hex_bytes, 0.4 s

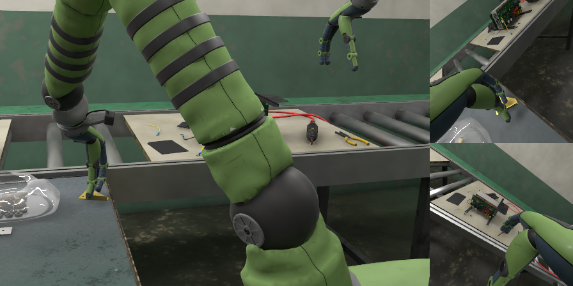R 305 141 1266, 0 100 0, -30 0 96, 118, tips 15 -28 141, 23 110 144, 6 110 144. L -255 404 1060, 0 100 -5, -11 -5 -99, 21, tips 15 -23 147, 23 -59 144, 6 -59 143. Camera 1184, 1 27 96, 100 -3 0

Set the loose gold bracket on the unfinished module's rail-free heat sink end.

8008008008008008000008008008008008008008008008007FD7F9878800800800D21800800800800800800800800800
